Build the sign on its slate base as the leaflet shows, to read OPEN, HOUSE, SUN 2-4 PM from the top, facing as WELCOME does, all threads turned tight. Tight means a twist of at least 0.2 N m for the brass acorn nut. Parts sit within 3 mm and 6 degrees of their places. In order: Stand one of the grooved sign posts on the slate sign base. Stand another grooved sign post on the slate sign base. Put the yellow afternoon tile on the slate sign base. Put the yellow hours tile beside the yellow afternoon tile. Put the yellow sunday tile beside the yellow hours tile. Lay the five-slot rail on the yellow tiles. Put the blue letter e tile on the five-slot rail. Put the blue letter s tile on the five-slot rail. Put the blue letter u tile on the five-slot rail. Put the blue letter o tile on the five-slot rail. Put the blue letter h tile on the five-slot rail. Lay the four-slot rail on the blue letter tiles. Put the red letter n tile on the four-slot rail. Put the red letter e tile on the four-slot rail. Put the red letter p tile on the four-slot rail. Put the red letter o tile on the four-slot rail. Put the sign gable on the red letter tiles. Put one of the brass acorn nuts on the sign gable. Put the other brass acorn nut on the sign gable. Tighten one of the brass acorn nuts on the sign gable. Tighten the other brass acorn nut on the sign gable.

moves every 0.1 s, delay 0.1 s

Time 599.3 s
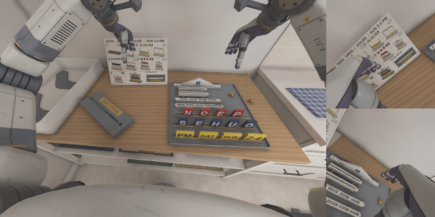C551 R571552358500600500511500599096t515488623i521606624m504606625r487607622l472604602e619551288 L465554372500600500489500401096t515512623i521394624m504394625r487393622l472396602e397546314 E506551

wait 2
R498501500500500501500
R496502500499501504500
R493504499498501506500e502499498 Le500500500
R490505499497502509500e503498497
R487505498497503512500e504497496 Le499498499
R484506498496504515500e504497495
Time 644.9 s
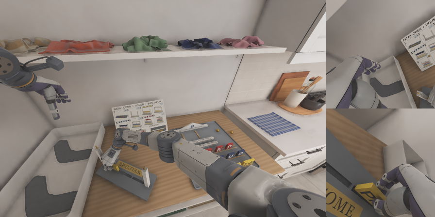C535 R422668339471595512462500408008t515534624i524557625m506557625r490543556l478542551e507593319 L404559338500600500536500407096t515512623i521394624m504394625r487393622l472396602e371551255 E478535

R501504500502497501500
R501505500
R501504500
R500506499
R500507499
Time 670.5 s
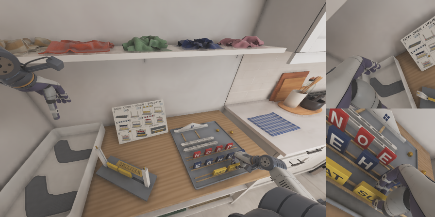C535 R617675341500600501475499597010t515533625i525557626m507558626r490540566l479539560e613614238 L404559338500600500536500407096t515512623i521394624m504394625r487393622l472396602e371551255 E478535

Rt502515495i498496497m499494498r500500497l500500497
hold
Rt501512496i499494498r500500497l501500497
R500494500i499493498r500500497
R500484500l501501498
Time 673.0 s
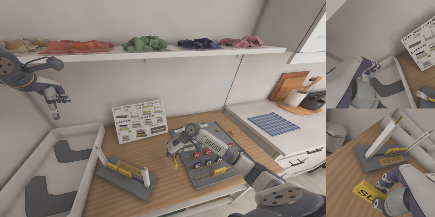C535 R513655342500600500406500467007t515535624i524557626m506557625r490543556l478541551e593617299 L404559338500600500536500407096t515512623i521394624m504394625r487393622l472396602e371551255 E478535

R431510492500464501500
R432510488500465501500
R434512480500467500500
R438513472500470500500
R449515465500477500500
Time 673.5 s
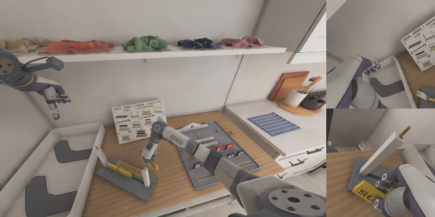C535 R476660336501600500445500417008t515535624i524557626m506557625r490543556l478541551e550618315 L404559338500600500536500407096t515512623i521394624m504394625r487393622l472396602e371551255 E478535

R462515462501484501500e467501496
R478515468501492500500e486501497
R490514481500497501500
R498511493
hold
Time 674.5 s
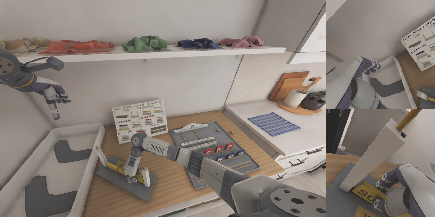C535 R462668323500600500462500407007t515535624i524557626m506557625r490543556l478541551e541619313 L404559338500600500536500407096t515512623i521394624m504394625r487393622l472396602e371551255 E478535

R501503500498500503500
R501502500
R501503500499499501500
R500503500t501511497m499493496
R500506500
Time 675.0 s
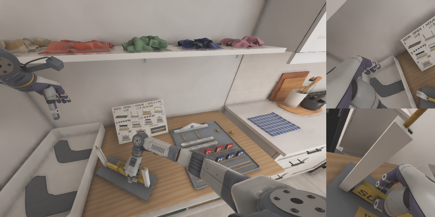C535 R462669322497600498463497407007t515535624i524557626m506557625r490543556l478541551e542619313 L404559338500600500536500407096t515512623i521394624m504394625r487393622l472396602e371551255 E478535

R500508500
hold
R499503500
hold
hold
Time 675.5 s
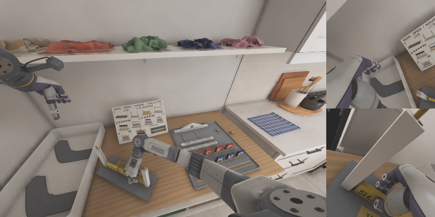C535 R462672322497600498463497407008t515534624i524557625m506557624r490543556l478541551e541620312 L404559338500600500536500407096t515512623i521394624m504394625r487393622l472396602e371551255 E478535

hold
Rt500506498i499497499m500497499
R500499500t501500500i500499500m500499500
R500499500t500498500i500502500m500502500
Rt500496500i500504500m500504500
Rt500493500i500510500m500509500r500499502l500499501
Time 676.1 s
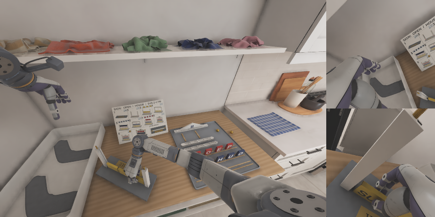C535 R462671322497600498463497407011t515532625i524558626m506558625r490543556l478541551e541620312 L404559338500600500536500407096t515512623i521394624m504394625r487393622l472396602e371551255 E478535

Rt500495500i500508500r500497503l501497503
Ri500505500r500498506l501498505
Rr500499504
R500495500l500500502
R500487500r500500502l500501503
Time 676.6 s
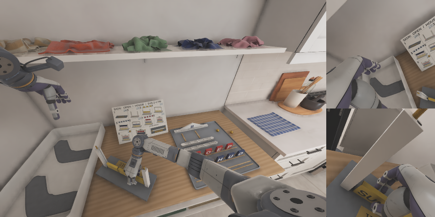C535 R462671322497600498463497407025t515527625i524567626m506566625r490541561l479539556e541620312 L404559338500600500536500407096t515512623i521394624m504394625r487393622l472396602e371551255 E478535

R500480501500503500500t500498500i500502500m501503501
R502480502501509500500r500500502l500500503
R507482509503517500500m500502500r500500502
R516483521505525500500
R527486533507530499500r500500502
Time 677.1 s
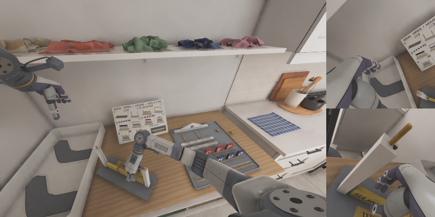C535 R464663325497600501450499414029t515525625i524568626m506569625r490540564l478539559e546619313 L404559338500600500536500407096t515512623i521394624m504394625r487393622l472396602e372551255 E478535

R537490541507533499500
R544494545507534499500
R549497545507535499500
R551500541507534499500
R554502538507534499500
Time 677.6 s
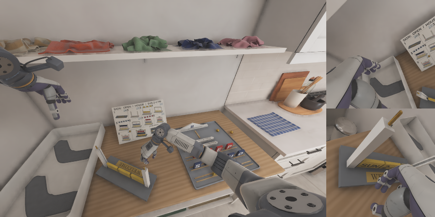C535 R486659347504599514409509460029t515525625i524568626m506569625r490540566l478539559e573619310 L404559338500600500536500407096t515512623i521394624m504394625r487393622l472396602e371551255 E478535

R557504536508534499500
R558505533508534499500
R558506531507534499500
R559507529507534499500
R560509527507534498500
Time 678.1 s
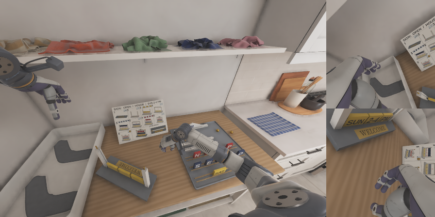C535 R512661362514597520401512512029t515525625i524568626m506569625r490540566l478539559e590617302 L404559338500600500536500407096t515512623i521394624m504394625r487393622l472396602e371551255 E478535

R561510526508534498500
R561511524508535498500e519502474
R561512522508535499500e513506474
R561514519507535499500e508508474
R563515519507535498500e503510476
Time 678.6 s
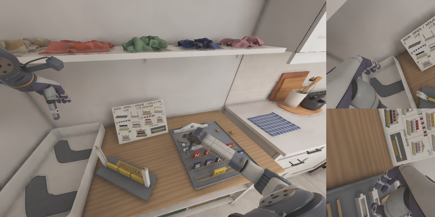C535 R546666374529594518429508570029t515525625i524568626m506569625r490540566l478539559e603617287 L404559338500600500536500407096t515512623i521394624m504394625r487393622l472396602e371551255 E478535

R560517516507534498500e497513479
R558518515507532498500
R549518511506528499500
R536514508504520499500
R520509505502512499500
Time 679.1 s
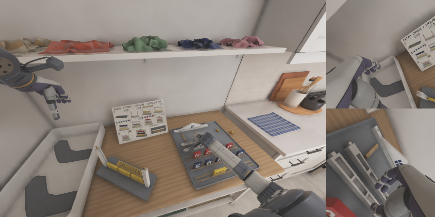C535 R572674380538592511470501596029t515525625i524568626m506569625r490540566l478539559e600622279 L404559338500600500536500407096t515512623i521394624m504394625r487393622l472396602e371551255 E478535

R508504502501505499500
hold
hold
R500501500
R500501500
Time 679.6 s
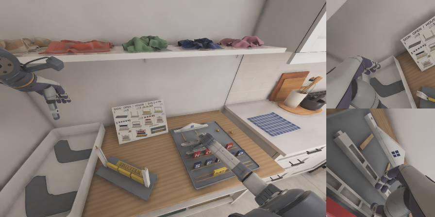C535 R574675381539591510475500597029t515525625i524568626m506569625r490540566l478539559e599623279 L404559338500600500536500407096t515512623i521394624m504394625r487393622l472396602e371551255 E478535

R497499499499500503500
R493496497498500507500
R491494495497500512500
R491495492496500515500
R495498489496500516500
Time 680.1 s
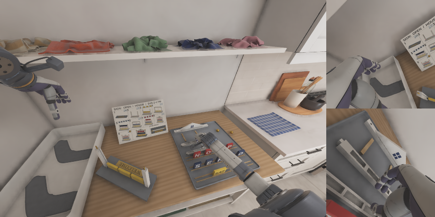C535 R571673379526596507475500597029t515525625i524568626m506569625r490540566l478539559e601622278 L404559338500600500536500407096t515512623i521394624m504394625r487393622l472396602e371551255 E478535

R500502486495500515500
R504505487496500513500
R505504489497500510500
hold
R501501497
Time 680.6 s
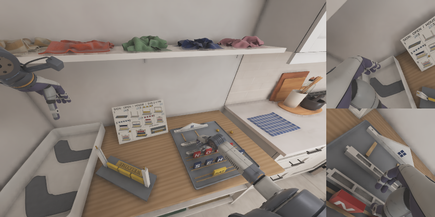C535 R571675373508600502475500597029t515525625i524568626m506569625r490540566l478539559e605620274 L404559338500600500536500407096t515512623i521394624m504394625r487393622l472396602e371551255 E478535

hold
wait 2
R500504500500500501500
R500508500
R500510500500499501500
R499509501
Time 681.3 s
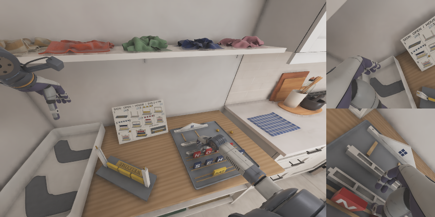C535 R571676373507600502475500597029t515525625i524568626m506569625r490540566l478539559e606620273 L404559338500600500536500407096t515512623i521394624m504394625r487393622l472396602e371551255 E478535

R499507501
R500506501
R500504503
R499503505
R499503504
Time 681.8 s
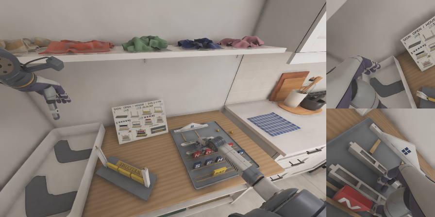C535 R571680374506600502474500597029t515525625i524568626m506569625r490540566l478539559e605621274 L404559338500600500536500407096t515512623i521394624m504394625r487393622l472396602e371551255 E478535

R500504501
hold
R500501499
hold
Rt500506500i500494500m500495500
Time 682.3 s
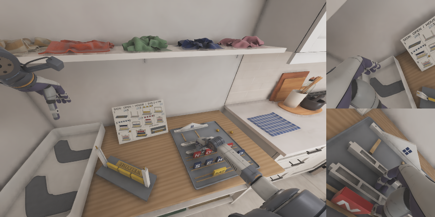C535 R570681375506600502474500597029t515525625i524568626m506569625r490540566l478539559e604621274 L404559338500600500536500407096t515512623i521394624m504394625r487393622l472396602e371551255 E478535

hold
Rt500506500i500494500m500495500
Rt500503500i500494500m500495500
Rt500500499i500499499m500495500
Rt501505499i499497499m500499500
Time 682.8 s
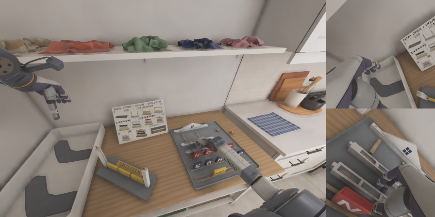C535 R570681375506600502474500597020t515529625i524563626m506563625r490540566l478539559e604621274 L404559338500600500536500407096t515512623i521394624m504394625r487393622l472396602e371551255 E478535

Rt501513496i499495498m500498498r500500499l501500499
Rt502519495i499492498m500496497r500500497l501500497
Rt502518495i499491498m500494497
Ri498491497m500493497r500500497l501500497
Ri498490497r500500497l501500498
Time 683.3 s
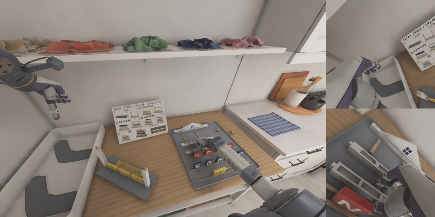C535 R570681374506600502474500597017t515531624i525563626m506563625r491540563l479539557e604621274 L404559338500600500536500407096t515512623i521394624m504394625r487393622l472396602e371551255 E478535

Rl500500498
Rr499500497l500500498
hold
Rr500501497l500501498
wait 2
R500494500r499501499l500501499
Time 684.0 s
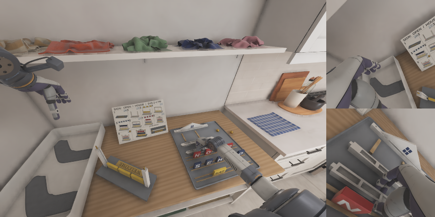C535 R570681374506600502474500597017t515531624i524562626m506563625r490541557l479540552e604621274 L404559338500600500536500407096t515512623i521394624m504394625r487393622l472396602e371551255 E478535

R500487500
R500483500
R500484500r500501499l500501499
R500489500
hold
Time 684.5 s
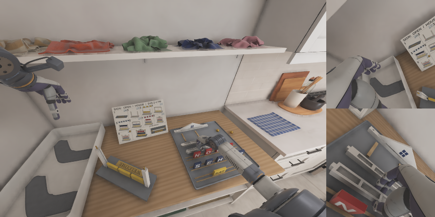C535 R570675375506600502474500597017t515531624i524562626m506563625r490542556l478542551e606619275 L404559338500600500536500407096t515512623i521394624m504394625r487393622l472396602e371551255 E478535

hold
hold
hold
R499489500500498500500
R497477499500494500500
R490460495500486500500
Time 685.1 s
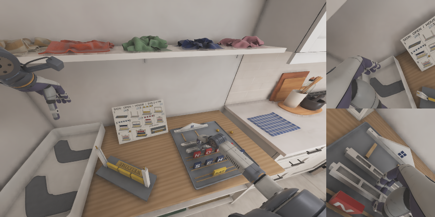C535 R570673374506600502473500596017t515531624i524562626m506563625r490542556l478542551e606619275 L404559338500600500536500407096t515512623i521394624m504394625r487393622l472396602e371551255 E478535

R480451490500478500500
R468447484500472500500
R457452479500468501500
R450457475500467501500
R447460474500467501500
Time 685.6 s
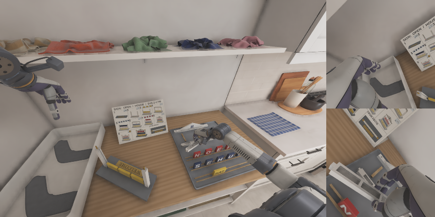C535 R559652369505600505441499581017t515531624i524562626m506563625r490542556l478542551e616606280 L404559338500600500536500407096t515512623i521394624m504394625r487393622l472396602e371551255 E478535

R446462473500467500500
R444463473500466501500
R444466473500467501500e479505531
R442467473499467501500e470511535
R441470473499466501500
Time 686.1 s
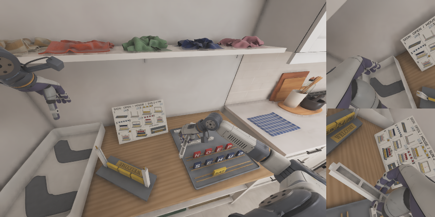C535 R530632355501600507405499532017t515531624i524562626m506563625r490542556l478542551e610603295 L404559338500600500536500407096t515512623i521394624m504394625r487393622l472396602e371551255 E478535

R440472474500466501500
R439476474500466501500
R438479475500466501500
R437483475500465500500
R435487476500464500500
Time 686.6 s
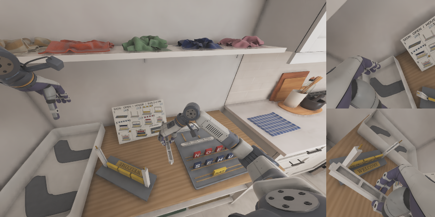C535 R500620343497600506403498476017t515531624i524562626m506563625r490542556l478542551e585607315 L404559338500600500536500407096t515512623i521394624m504394625r487393622l472396602e371551255 E478535

R434493477500464500500
R433498478500464501500
R433503478500464501500
R435507480500466501500
R442509483500470501500
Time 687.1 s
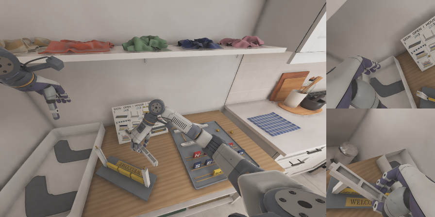C535 R468618332494600503435498424017t515531624i524562626m506563625r490542556l478542551e549604326 L404559338500600500536500407096t515512623i521394624m504394625r487393622l472396602e371551255 E478535

R452510487500475501500e448481505
R470510492500484501500e470482505
R485509496500492501500e488488504
R496506499
hold
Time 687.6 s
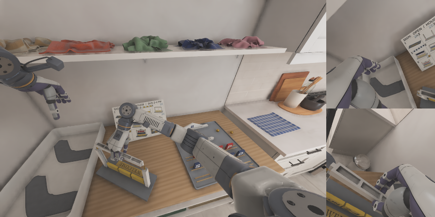C535 R451623327492600501461498408017t515531624i524562626m506563625r490542556l478542551e534598328 L404560338500600500536500407096t515512623i521394624m504394625r487393622l472396602e372551255 E478535

R501500501501500500500
hold
R500500500
R500502500
R500505500e503499501
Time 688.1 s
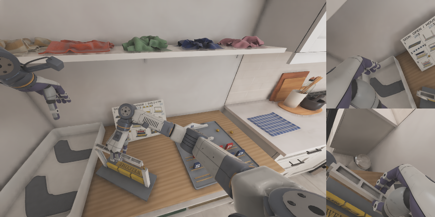C535 R451623327492600502461498408017t515531624i524562626m506563625r490542556l478542551e534598328 L404559338500600500536500407096t515512623i521394624m504394625r487393622l472396602e371551255 E478535

R501508500e504498502
R500508500e505496503
R500509500e504498502
R500508500
R500509500
